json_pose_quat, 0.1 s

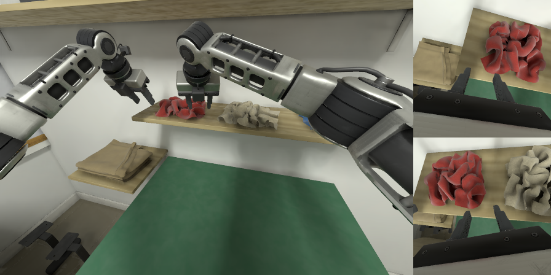R 617 24 1221, 61 1 -79, 2 -100 0, 50. L 669 224 1220, 58 -14 -80, -25 -97 -1, 51. Base. Head 0 30. Camera 131 0 1378, 87 0 -50, 0 -100 0
{"right": {"position": [0.617, 0.024, 1.221], "rotation": [0.003, -0.946, -0.010, -0.323], "gripper": 0.050}, "left": {"position": [0.669, 0.224, 1.220], "rotation": [0.036, 0.941, -0.121, 0.313], "gripper": 0.051}, "base": [0.000, 0.000, 0.000], "head": [0.002, 0.525]}

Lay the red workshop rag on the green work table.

{"right": {"position": [0.627, 0.027, 1.221], "rotation": [0.005, -0.945, -0.011, -0.327]}, "left": {"position": [0.678, 0.222, 1.220], "rotation": [0.038, 0.941, -0.117, 0.314]}}
